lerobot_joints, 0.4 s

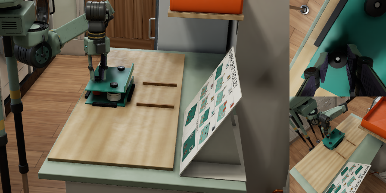R joints -51 100 56 137 58 104 151, 482 -93 101, 0 0 -100, 90 44 0, 27. Torso joints 618. Base. Camera 617 -1782 796, 2 91 -42, 100 -2 2
{"j1.pos": -50.9, "j2.pos": 100.3, "j3.pos": 56.2, "j4.pos": 136.7, "j5.pos": 57.7, "j6.pos": 103.9, "j7.pos": 151.0, "grip.pos": 23, "t1.pos": 617.9, "forward.pos": 0.0, "left.pos": 0.0, "turn_left.pos": 0.0}

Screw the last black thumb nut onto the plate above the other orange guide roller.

{"j1.pos": -53.6, "j2.pos": 104.4, "j3.pos": 57.8, "j4.pos": 136.9, "j5.pos": 56.5, "j6.pos": 99.7, "j7.pos": 136.6, "grip.pos": 31, "t1.pos": 619.5, "forward.pos": -0.1, "left.pos": 0.0, "turn_left.pos": 0.0}
